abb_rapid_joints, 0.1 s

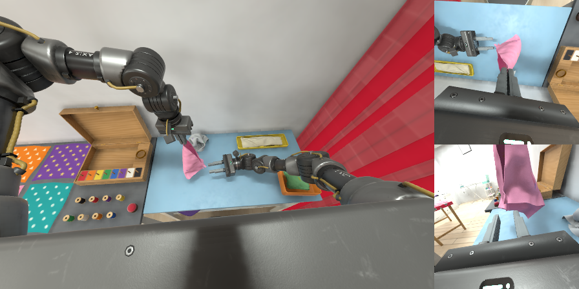R joints 41 21 -102 59 11 53 45, 431 0 131, -8 100 -3, 100 8 0, 29. L joints 101 19 -104 115 -70 4 -5, 454 100 364, 0 -10 -100, 18 98 -10, 2. Torso joints 914. Base. Head -5 57. Camera 120 -6 836, 54 -5 -84, -9 -100 0
T_ROB_R: MoveAbsJ [41.0,21.3,-101.9,59.1,10.8,53.3,44.9], vmax, fine, tool0;
T_ROB_R: g_MoveTo 29.0;
T_ROB_L: MoveAbsJ [100.9,19.2,-104.2,115.0,-70.4,4.5,-4.9], vmax, fine, tool0;
T_ROB_L: g_MoveTo 2.3;
Set_torso [913.6];
Set_base [0.0,0.0,0.0];
Set_head [-4.9,57.0];

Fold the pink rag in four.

T_ROB_R: MoveAbsJ [41.1,20.0,-101.8,59.1,10.4,52.0,44.8], vmax, fine, tool0;
T_ROB_L: g_MoveTo 4.0;
Set_head [-4.8,57.0];
